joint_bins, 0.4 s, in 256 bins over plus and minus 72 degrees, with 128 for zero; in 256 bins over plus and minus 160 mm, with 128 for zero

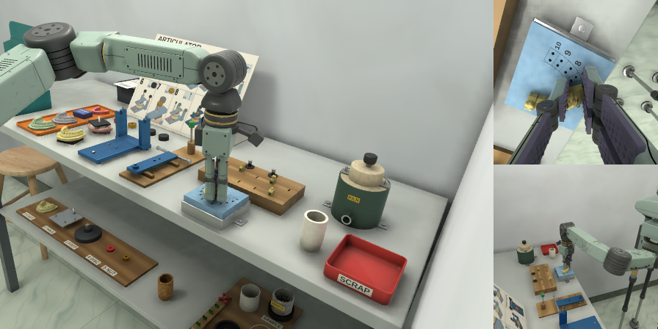R joints -8 107 84 104 72 90 -15, 564 -352 67, 1 -2 -100, -99 -15 -1, 15. Torso joints 614. Base. Camera -88 -561 461, 88 20 -43, 27 -96 10

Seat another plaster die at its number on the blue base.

128 128 129 128 128 128 128 17 128 128 128 128
